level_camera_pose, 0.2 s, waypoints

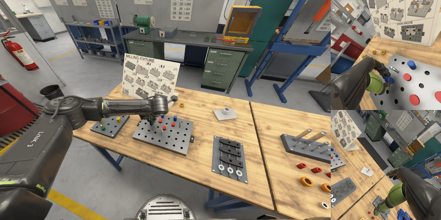R 463 96 216, 0 100 0, -2 0 100, 96, tips 15 -12 123, 21 106 124, 4 106 125, -13 107 122, -28 104 102. L -82 503 402, -1 100 -1, 66 0 -75, 12, tips 15 -31 124, 24 -58 125, 7 -58 125, -11 -43 56, -22 -42 51. Base. Head -1 46. Camera 571, 0 72 69, 100 0 0
R616524304500600500498500600096t500500500i500500500m500500500r500500500l500500500 L479626351499600499566500425012t500500500i500500500m500500500r500500500l500500500 B500500500 E500500

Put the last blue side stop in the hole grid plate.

L479627351499600499566500425000t502482494i499507498m499511495
